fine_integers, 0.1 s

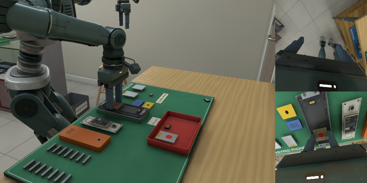R 223 -430 47, -1 0 -100, -70 -71 0, 41. L 453 242 196, 0 0 -100, 0 -100 0, 110. Base. Camera 65 -1098 383, 31 86 -40, 94 -33 1
22264,-42997,4698,29053,-11926,-95,4112,45284,24229,19569,31409,28,0,11000,0,0,0

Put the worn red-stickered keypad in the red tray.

22262,-42996,5198,29046,-11953,-64,3714,45281,24227,19572,31408,25,-3,11000,0,10,-3
